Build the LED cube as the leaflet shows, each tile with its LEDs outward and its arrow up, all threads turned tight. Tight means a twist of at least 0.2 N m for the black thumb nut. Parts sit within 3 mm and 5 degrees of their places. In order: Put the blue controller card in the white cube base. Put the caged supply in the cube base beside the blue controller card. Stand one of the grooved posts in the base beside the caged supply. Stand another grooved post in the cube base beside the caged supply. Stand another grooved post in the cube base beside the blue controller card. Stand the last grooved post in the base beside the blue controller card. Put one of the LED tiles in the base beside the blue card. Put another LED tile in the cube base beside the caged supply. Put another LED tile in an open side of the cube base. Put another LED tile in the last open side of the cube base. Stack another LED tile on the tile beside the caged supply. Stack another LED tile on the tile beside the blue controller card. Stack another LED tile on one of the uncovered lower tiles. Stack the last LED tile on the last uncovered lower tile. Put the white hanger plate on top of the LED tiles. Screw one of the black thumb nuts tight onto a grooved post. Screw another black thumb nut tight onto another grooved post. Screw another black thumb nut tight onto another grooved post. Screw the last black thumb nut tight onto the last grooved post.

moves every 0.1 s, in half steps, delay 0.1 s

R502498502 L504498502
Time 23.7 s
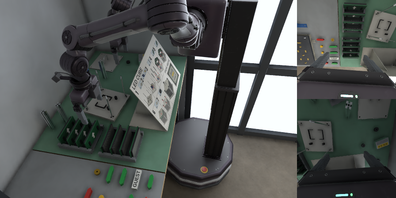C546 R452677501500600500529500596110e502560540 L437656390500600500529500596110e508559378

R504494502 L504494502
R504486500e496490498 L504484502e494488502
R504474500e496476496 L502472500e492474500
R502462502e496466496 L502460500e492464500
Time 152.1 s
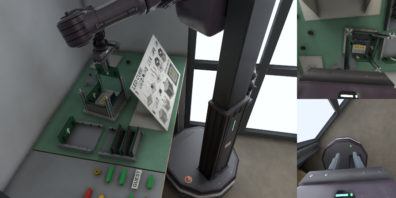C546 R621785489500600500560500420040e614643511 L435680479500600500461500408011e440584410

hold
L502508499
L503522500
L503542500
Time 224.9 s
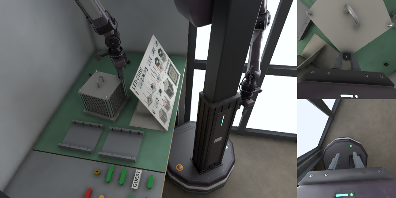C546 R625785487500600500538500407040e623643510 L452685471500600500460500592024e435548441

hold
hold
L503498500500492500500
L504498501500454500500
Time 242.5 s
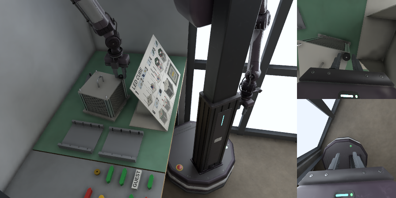C546 R625785487500600500538500407040e624643511 L452686471500600500599500487033e438552433

L503500500500392500500
L503498500500392500500
L501498498500392500500
L501498498500392500500
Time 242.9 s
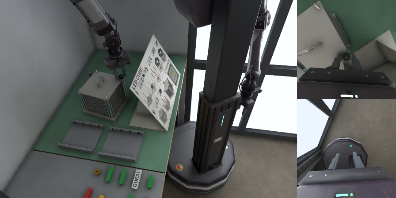C546 R625785487500600500538500407040e624643511 L452686471500600500577500564033e438552432

L503498500500394500500e505508488
L503500500500402500500
L502500501500438500500
hold
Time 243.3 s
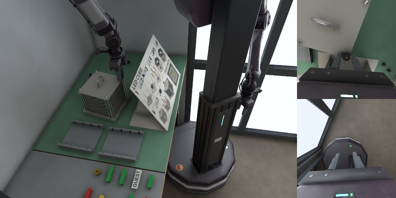C546 R625785487500600500538500407040e623643511 L451686471500600500512500599033e439554430

L503498500
L503498500500500500500
hold
L503498500500500500467
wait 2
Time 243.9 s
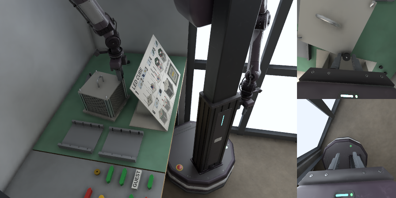C546 R625785487500600500538500407040e623643511 L452686471500600500508500600033e439554430

hold
hold
hold
L503498500500508500500
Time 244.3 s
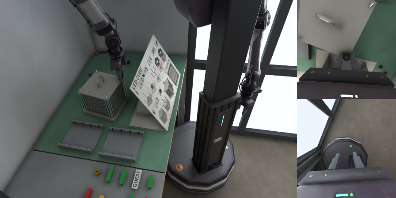C546 R625785487500600500538500407040e623643511 L452686471500600500508500600024e439554430

L503498500500546500500
L503500500500586500500
L503498500500604500500
L503498500500608500500
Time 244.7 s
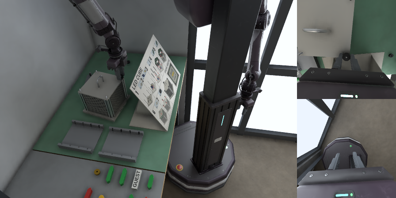C546 R625785487500600500538500407040e623643511 L452686471500600500551500586024e438553431

L503498500500608500500
L503498500500606500500
L503500500500606500500
L503500500500608500500
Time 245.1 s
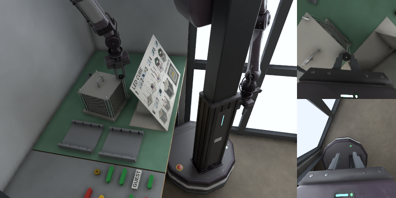C546 R625785487500600500538500407040e623643511 L452686471500600500598500521024e438552432

L503500500500608500500
L503498500500608500500
L503498500500608500500e500498500
L503500500500608500500
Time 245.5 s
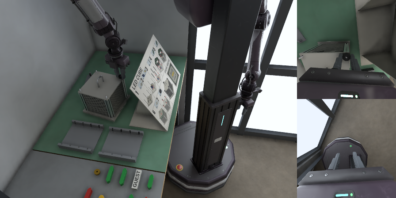C546 R625785487500600500538500407040e623643511 L452686471500600500582500442024e437552434

L503500500500608500500
L503500500500606500500
L503500500500606500500
L504498498500608500500
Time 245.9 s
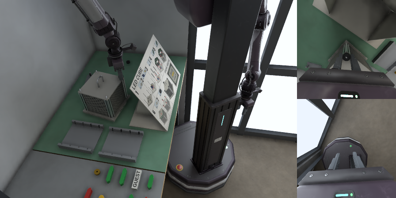C546 R625785487500600500538500407040e623643510 L452686471500600500513500401024e437551435

L504498498500608500500
L503500500500608500500
L503500500500608500500
L503500500500606500500
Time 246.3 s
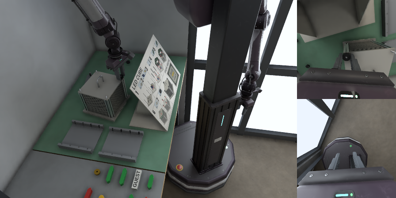C546 R625785487500600500538500407040e623643510 L452686471500600500436500423024e436550437

L503500500500608500500e500500500
L503498500500608500500
L503498500500606500500
L503500500500606500500
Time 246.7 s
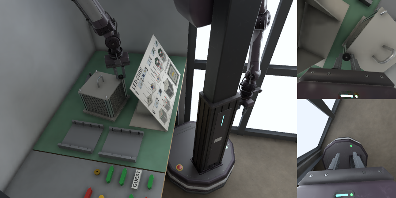C546 R625785487500600500538500407040e624643511 L452686471500600500400500495024e436550438

L503500500500608500500
L503500500500608500500
L503500500500608500500
L503498500500600500500
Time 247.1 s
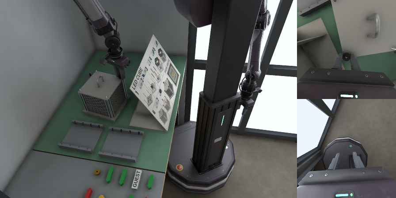C546 R625785487500600500538500407040e624643511 L452686471500600500429500570024e435549440

L503498500500562500500
hold
hold
hold
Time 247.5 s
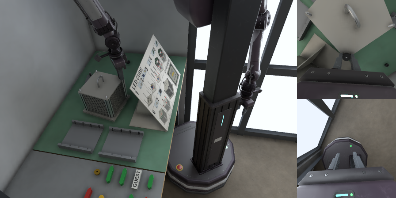C546 R625785487500600500538500407040e624643511 L452686471500600500460500592024e435549441

hold
L503498500500500500510
L503498500500500500509
hold
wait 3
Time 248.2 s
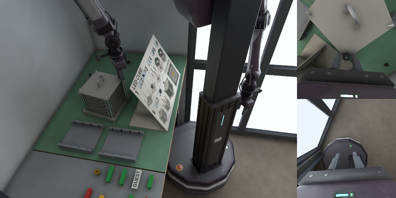C546 R625785487500600500538500407040e624643511 L452686471500600500460500592033e435549441

L501500498499492502500
L501500498499454502500
L503498500500414500500
L504498498500396500500
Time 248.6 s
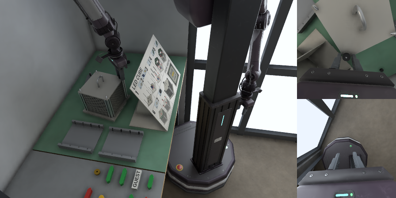C546 R625785487500600500538500407040e624643511 L451686471500600500439500579033e435549441

L503498500500394500500
L503498500500392500500e503506487
L501500498500392500500
L501500498502394501500
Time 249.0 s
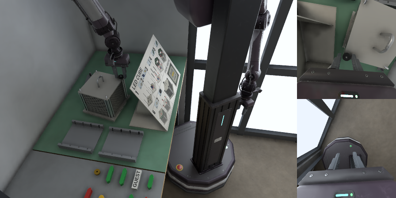C546 R625785487500600500538500407040e623643510 L452686471501600499402501519033e436550438

L504498498499392502500
L503498500499392502500
L503498500500394500500
L503498500500392500500
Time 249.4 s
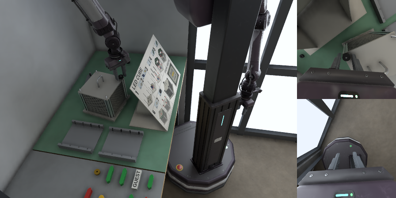C546 R625785487500600500538500407040e623643510 L452686470500600500426500433033e436550437

L503498500500392500500
L503500500500394500500
L503498500500394500500
L502498501500392500500e505506488
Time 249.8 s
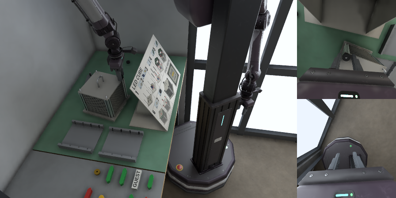C546 R625785487500600500538500407040e623643510 L452686471501600500499500400033e436551436

L503498500500392500500
L503498500500392500500
L503498500499392502500
L503500500499394502500
